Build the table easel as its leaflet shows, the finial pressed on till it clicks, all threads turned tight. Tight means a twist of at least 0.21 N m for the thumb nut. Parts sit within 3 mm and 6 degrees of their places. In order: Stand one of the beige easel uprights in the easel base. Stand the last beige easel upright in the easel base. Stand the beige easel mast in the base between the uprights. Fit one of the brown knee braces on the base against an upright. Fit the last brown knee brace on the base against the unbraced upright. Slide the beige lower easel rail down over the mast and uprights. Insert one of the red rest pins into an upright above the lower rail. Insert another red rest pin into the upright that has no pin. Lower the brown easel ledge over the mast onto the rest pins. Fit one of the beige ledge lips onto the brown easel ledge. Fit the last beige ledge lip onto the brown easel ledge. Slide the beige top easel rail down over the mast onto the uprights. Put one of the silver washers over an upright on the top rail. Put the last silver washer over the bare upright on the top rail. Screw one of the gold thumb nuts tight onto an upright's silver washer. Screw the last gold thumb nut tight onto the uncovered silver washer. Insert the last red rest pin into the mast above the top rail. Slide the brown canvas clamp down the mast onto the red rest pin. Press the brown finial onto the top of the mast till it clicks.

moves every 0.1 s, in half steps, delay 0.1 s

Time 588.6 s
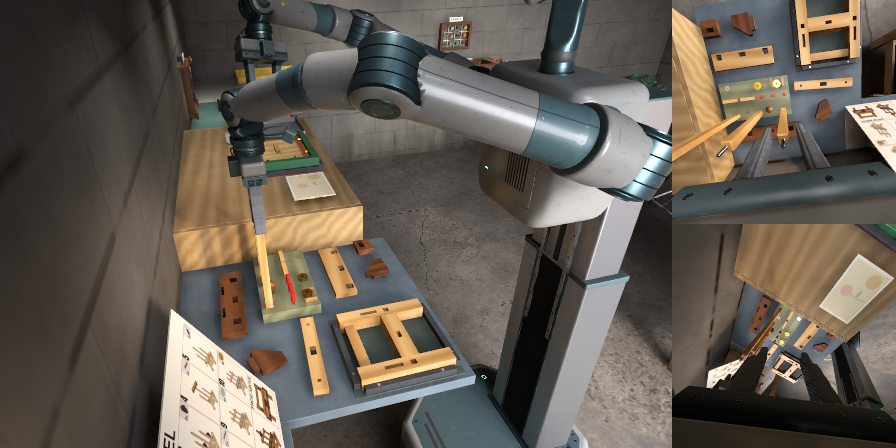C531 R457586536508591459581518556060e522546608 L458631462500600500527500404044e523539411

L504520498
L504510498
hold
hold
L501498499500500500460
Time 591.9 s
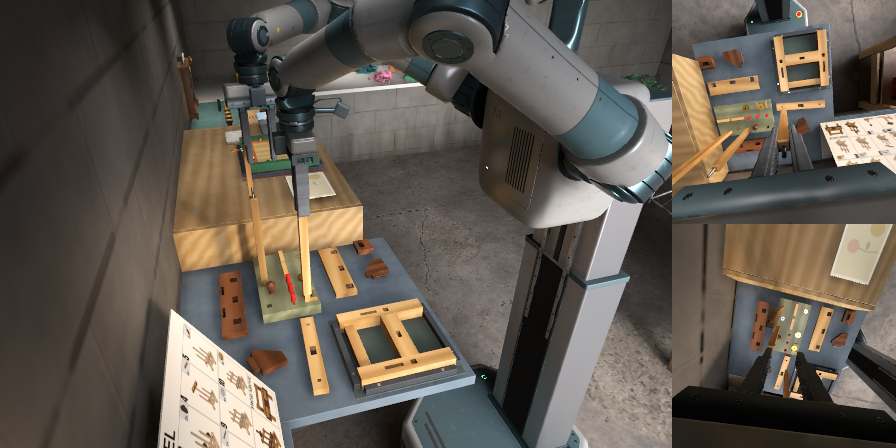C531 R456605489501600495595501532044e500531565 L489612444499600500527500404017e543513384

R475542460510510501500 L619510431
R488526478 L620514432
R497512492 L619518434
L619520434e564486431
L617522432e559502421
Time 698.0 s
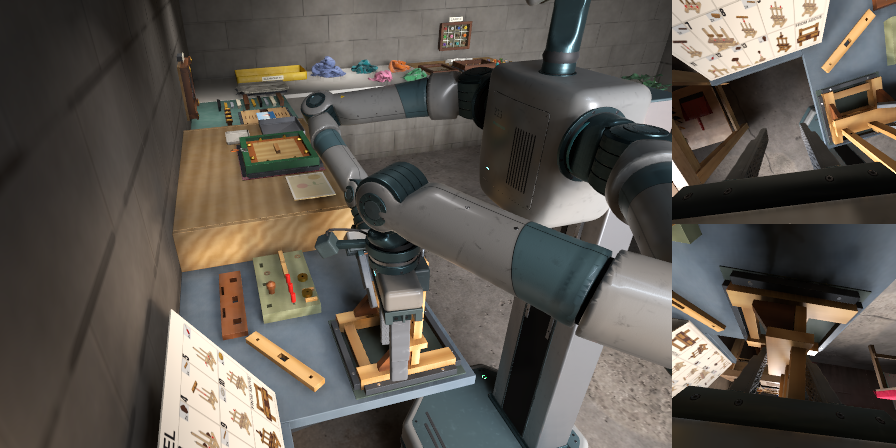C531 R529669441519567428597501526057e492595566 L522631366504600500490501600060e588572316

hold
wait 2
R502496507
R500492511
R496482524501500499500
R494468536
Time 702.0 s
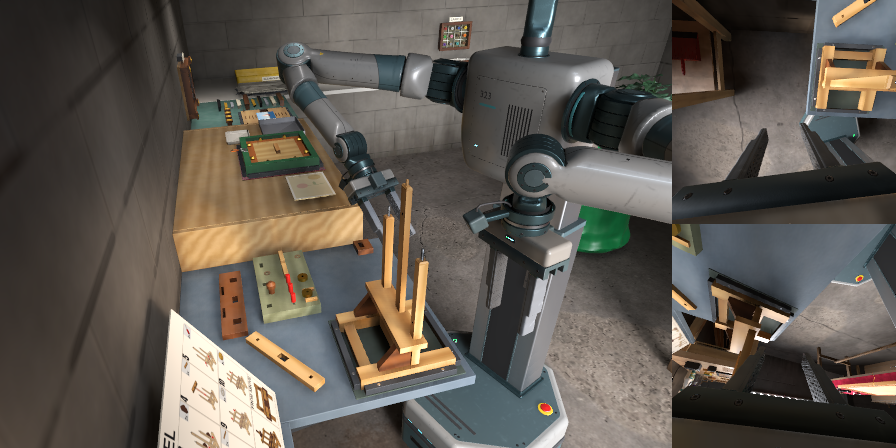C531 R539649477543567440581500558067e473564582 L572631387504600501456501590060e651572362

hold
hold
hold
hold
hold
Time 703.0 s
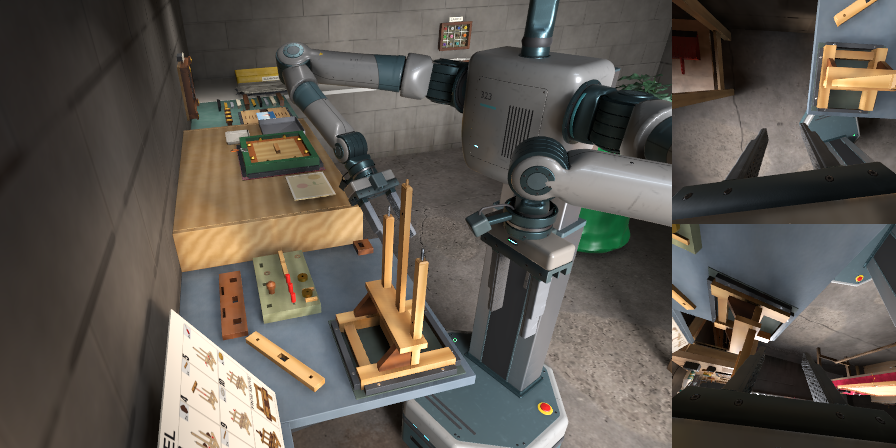C531 R539649476543567440581500558067e473565582 L572631386504600501456501590060e651571362

R489504497500506500460
R471510489500512500460
R443520479497522500473
R420526471497530500500
R400534468496538499500e505572538 Le494502500
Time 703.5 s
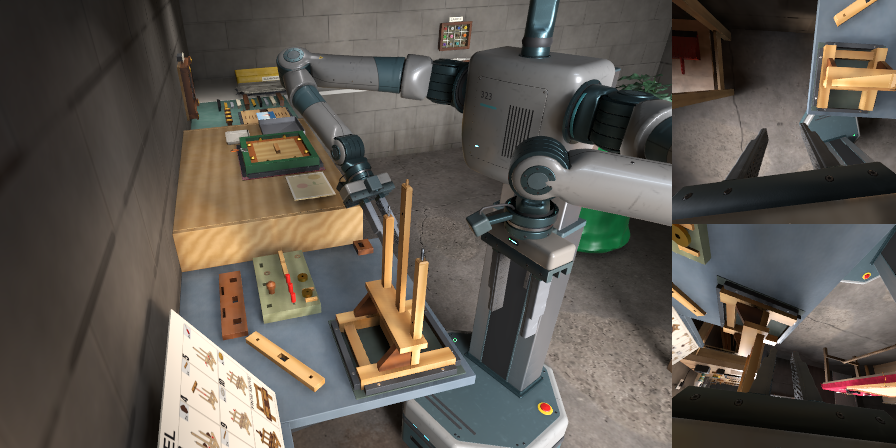C531 R531652473537567435587500550026e473571586 L572631386504600501456500590060e651572362

R388538467496542499500e508578538
R381540474494544500500e512580539
R378540483496546502500e515580542
R380542498496546502500e519576543
R380540513496546502500
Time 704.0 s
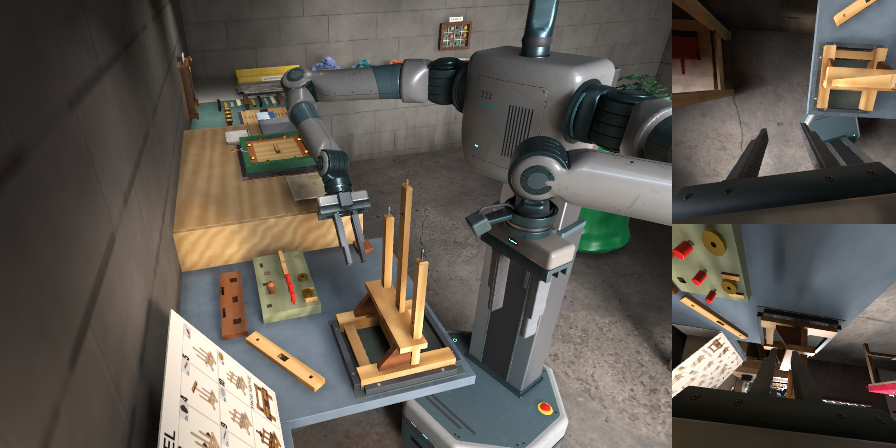C531 R507661467516565425598500521026e476587594 L572631386504600501456501590060e651571362

R382540528494546500500
R383540541494546500500
R389540552496546499500
R394538556497544500500e532546553
R408536550497538500500e531546543
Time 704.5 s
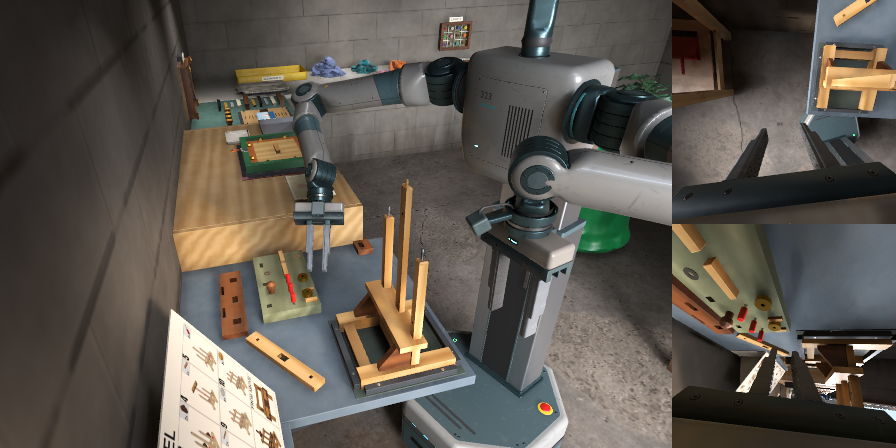C531 R483669475491563422599500489026e482599608 L572631386504600501456501590060e651571362

R424530538496532502500e528546532
R451522522499520501500e520540517
R472514509499512501500e510526504
hold
hold
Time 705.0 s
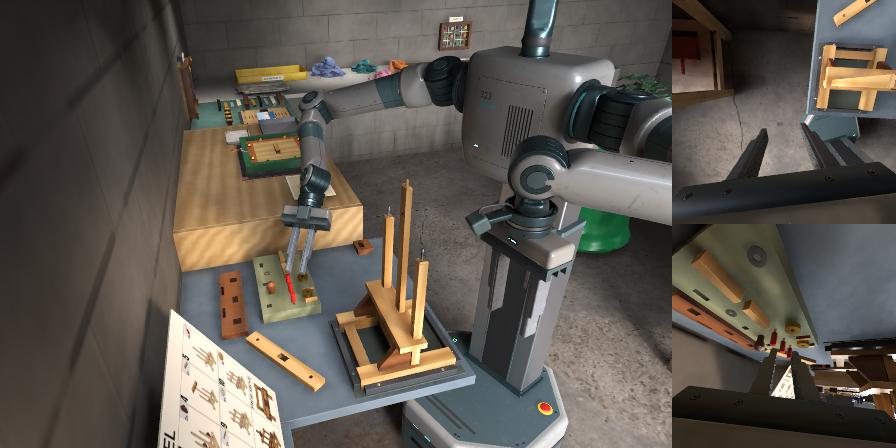C531 R472674480480561424597500474026e486606612 L572631386504600501456501590060e651571362

R500500500
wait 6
R501496499
hold
hold
hold
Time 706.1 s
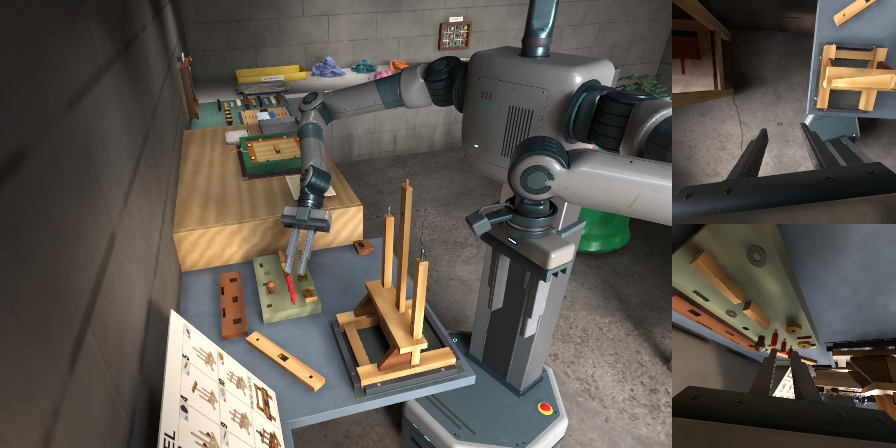C531 R472674479479561424597500474026e486606612 L572631386504600501456501590060e651571362

R500500497
R498504493
R495510485
R495516476e499530475
R494520469
R492524468
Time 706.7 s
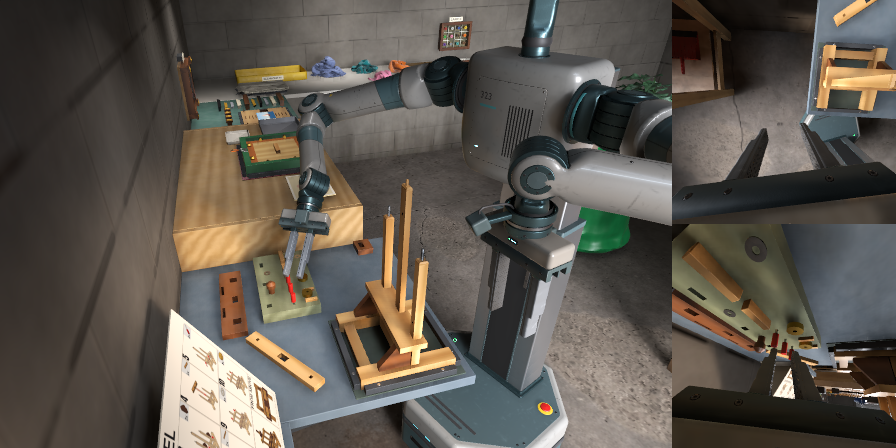C531 R471676476480561424597500474026e486610608 L572631386504600501456501590060e651571362

R492520470
R492518476
R497510483
R498506490
hold
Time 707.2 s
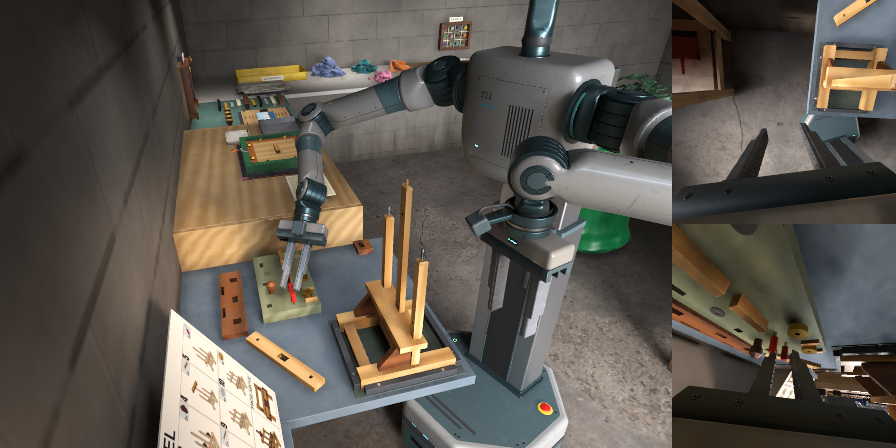C531 R469681471479561424597500474026e485613603 L572631386504600501456501590060e651571362

hold
hold
R501498501500500500474
hold
hold
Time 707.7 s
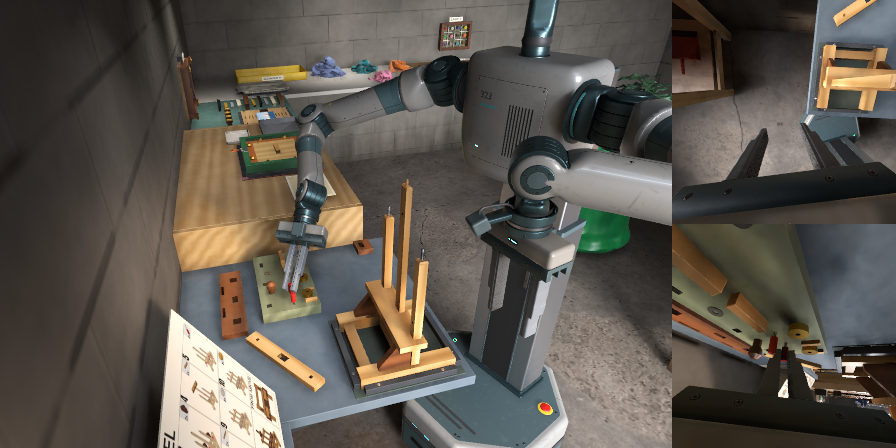C531 R469681470479561424597500474011e485613603 L572631386504600501456501590060e651571362

hold
R501494501
R501488501
R501478501
R501466501
R501454501
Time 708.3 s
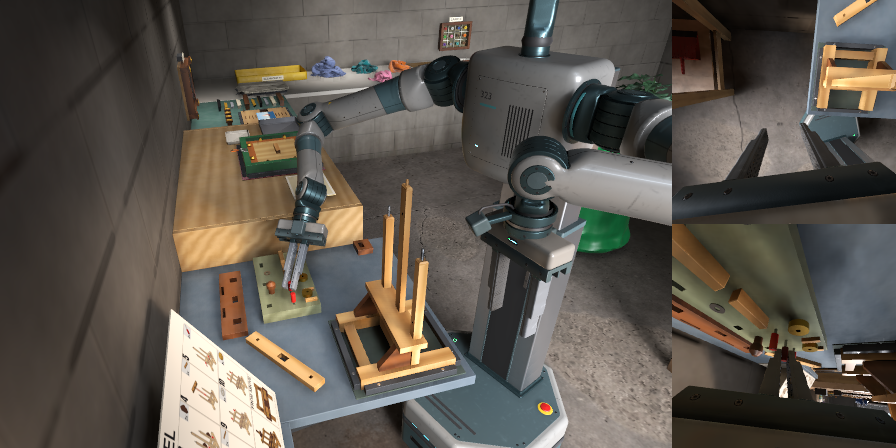C531 R469678470479561424597500474011e485612603 L572631386504600501456501590060e651571362

R501444501
R504432501501498501500e484456502
R507420501507498501500
R511408503513496504500
R519398507523492505500
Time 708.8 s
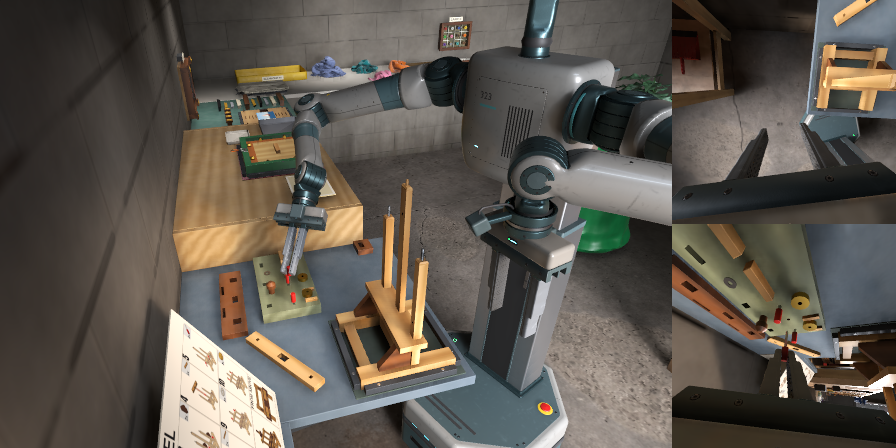C531 R470664470479563425597502475011e482603604 L572631386504600501456501590060e651572362

R526398514530488509500
R529404525538484512500e471402470
R526416533541482515500
R519428541541480515500
R509440542540478516500
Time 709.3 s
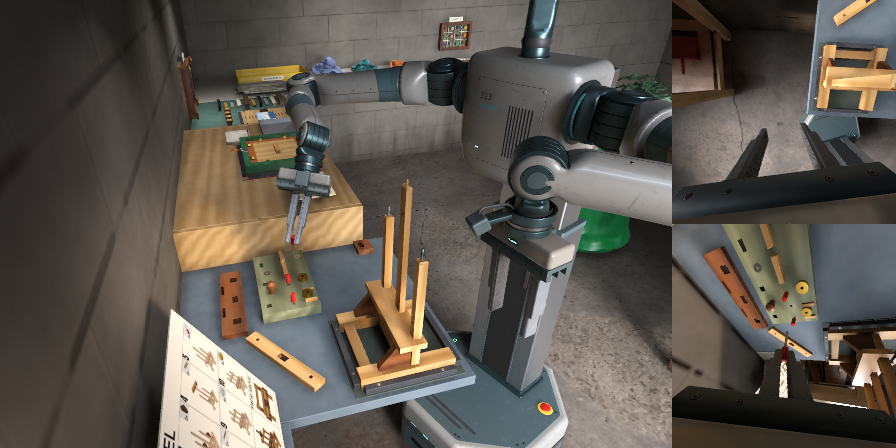C531 R474645475480578441598515487011e477585599 L572631386504600501456501590060e651572362

R499450541540476516500
R490456537539476518500
R479460530537474519500
R478462520536472518500
R479462508534470519500
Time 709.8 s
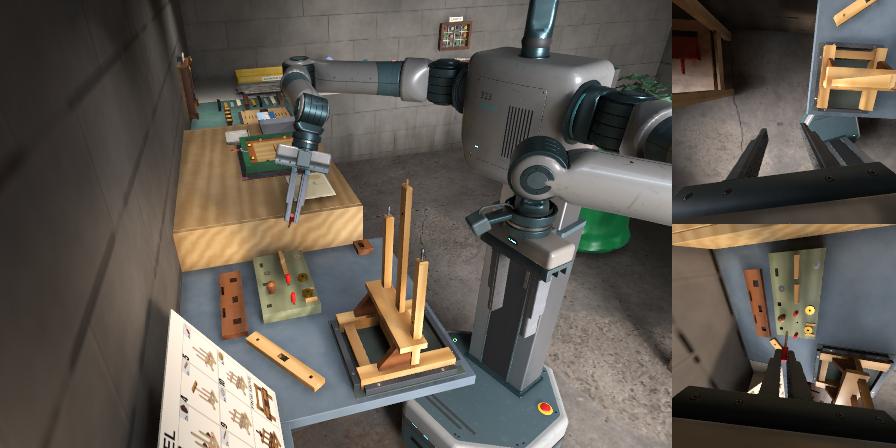C531 R472636482478589460595528511011e475573593 L572631386504600501456501590060e651572362

R486468500527476515500
R494480497517484508500
hold
hold
hold
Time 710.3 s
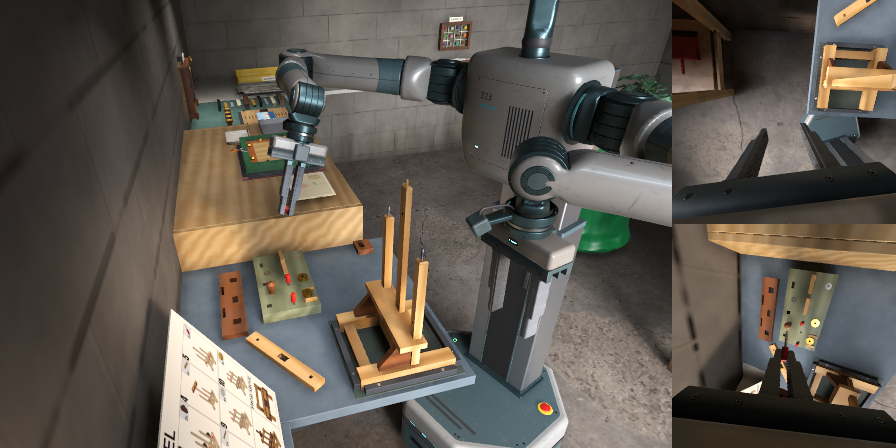C531 R470632482477592469591532526011e474568587 L572631386504600501456501590060e651572362

hold
R514486488509488505500e496478463
R532474472517476508500
R560466458524466509500
R587466453524464507500
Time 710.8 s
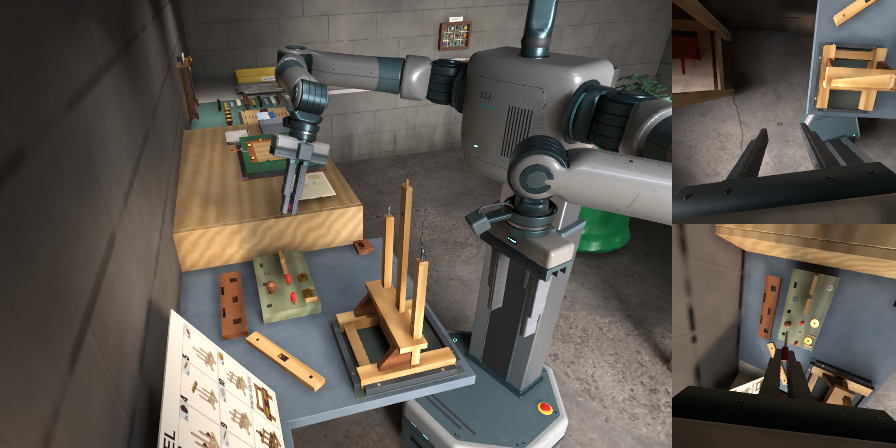C531 R474629478477593473587532538011e473563580 L572631386504600501456501590060e651572362

R609470458523464505500
R624472463521466504500
R631478476520466505500e510454394
R635482486521466507500
R636490497521464509500
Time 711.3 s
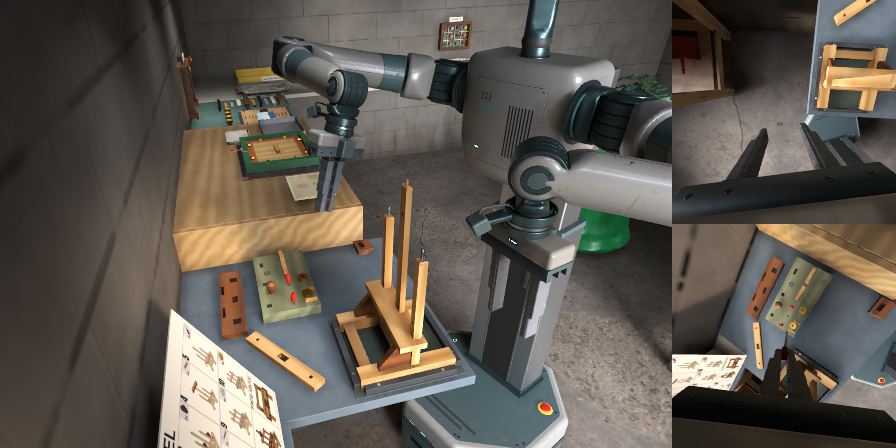C531 R502623471477596484571528565011e474554557 L572631386504600501456501590060e651571362

R634496504523464511500
R626504510523464514500
R616512514522464515500
R604520516522462518500
R592528516520462519500e548484383
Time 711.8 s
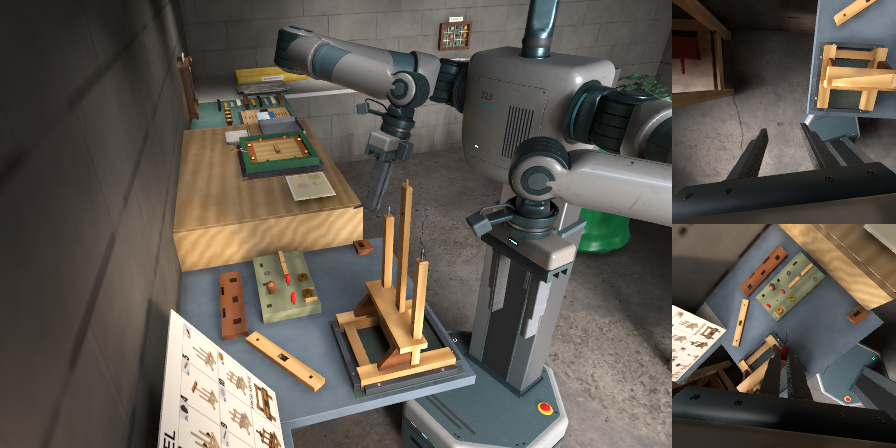C531 R525625472471595491550523583011e481547533 L572631386504600501456501590060e651572362

R579534510519462521500
R569542503519462521500
R559550496517460522500
R552558489517460522500
R543566481516460521500
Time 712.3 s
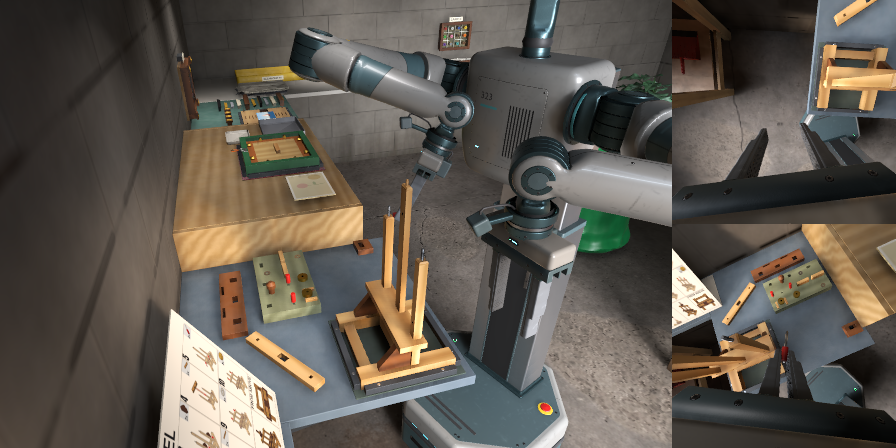C531 R539634472457590494521516596011e494548508 L572631386504600501456501590060e651572362

R539572474516462521500
R532576467513460521500
R526580464513460521500
R518578461512460522500
R512574462510462521500
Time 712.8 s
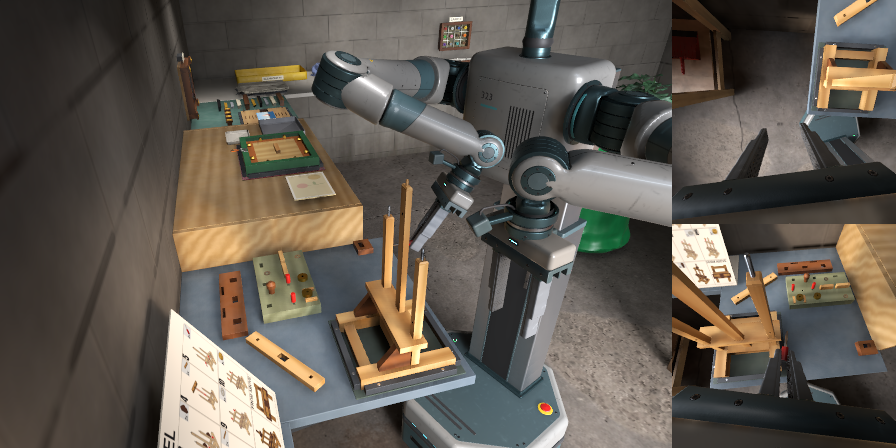C531 R545651465446583490491506599011e507559488 L572631386504600501456501590060e651572362

R502560466509468517500
R494544472507476513500
R488526483
R486512492
Re497494503
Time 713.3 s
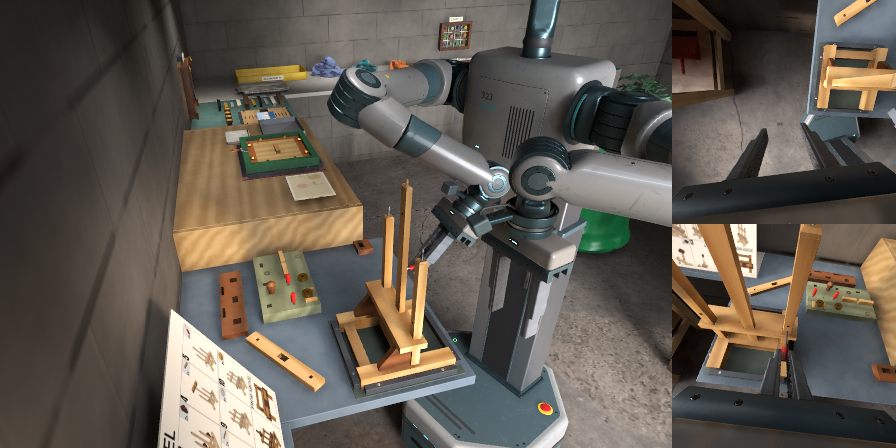C531 R544660459441579485475500597011e513564483 L572631386504600501456501590060e650571362

hold
hold
R500498503
hold
hold
hold
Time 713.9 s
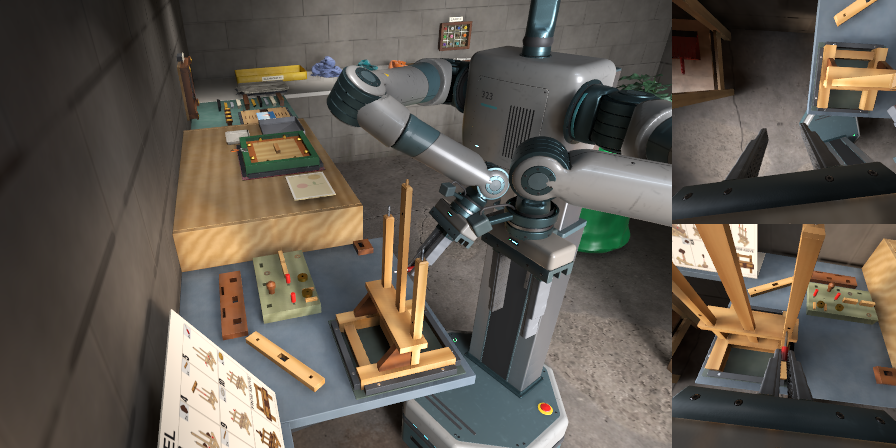C531 R544660459441579485475500597011e513563483 L572631386504600501456500590060e651571362

hold
R500498506
hold
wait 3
R500498503499498501500
R497498503
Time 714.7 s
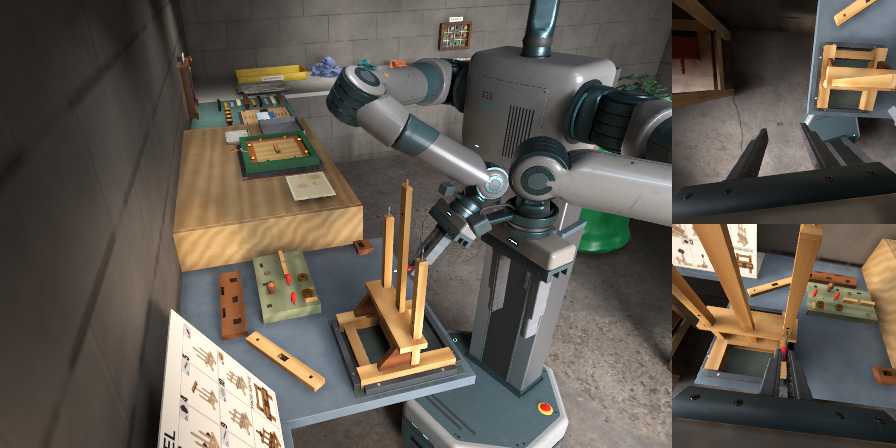C531 R543660459441579484474500597011e513563483 L572631386504600501456500590060e651571362

R493498502
R490498502
R487498499
R487498499
R487498499
